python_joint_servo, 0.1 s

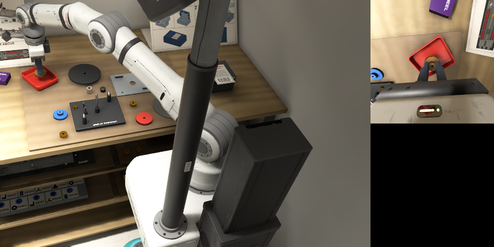R joints -34 65 47 0 68 -57, 673 406 62, 0 0 -100, 100 1 0, 17. Torso joints 480. Base. Camera -541 402 981, 63 -33 -70, -34 -93 13
arm.servo_j([-0.585, 1.129, 0.823, -0.001, 1.191, -0.994])
arm.gripper.move(0.017)
torso.move(0.480)
base.move(0.000, 0.000, 0.000)

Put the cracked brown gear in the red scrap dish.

arm.servo_j([-0.585, 1.151, 0.829, -0.001, 1.163, -0.994])
arm.gripper.move(0.000)
